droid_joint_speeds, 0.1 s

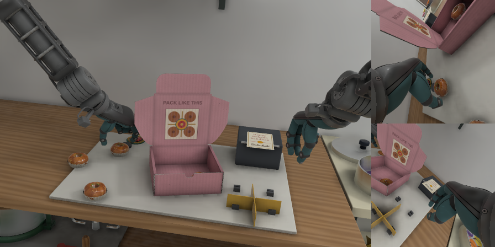R joints -66 20 -11 120 -165 10 163, 108 -167 129, 8 9 -99, 90 42 11, 16, tips 15 31 124, 24 62 125, 6 62 125, -10 40 66. L joints -23 62 -59 101 102 30 -97, 172 303 53, 36 24 -90, -58 81 -1, 43, tips 15 -8 124, 15 -87 126, 6 -43 74, -10 -40 66. Torso joints 677. Base. Camera -695 -104 497, 90 23 -38, 27 -96 5

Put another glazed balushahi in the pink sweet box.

[0.00, 0.00, 0.00, 0.00, 0.00, 0.00, 0.00, 0.83, 0.000, 0.000, 0.000, 0.000, 0.000, 0.000, 0.000, 0.000, 0.000, 0.000, 0.000, 0.000, 0.03, -0.05, 0.00, -0.10, -0.09, -0.03, 0.09, 0.54, 0.000, 0.000, 0.000, 0.000, 0.000, 0.000, 0.000, 0.000, 0.000, 0.000, 0.000, 0.000, 0.000, 0.000, 0.000, 0.00]
